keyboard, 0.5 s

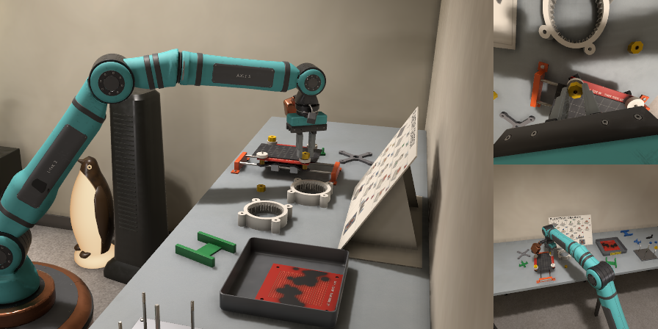R 185 597 1691, 0 100 0, -96 0 -28, 24. Base. Camera 687, 1 35 94, 100 -2 0

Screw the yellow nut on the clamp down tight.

> e59 x6
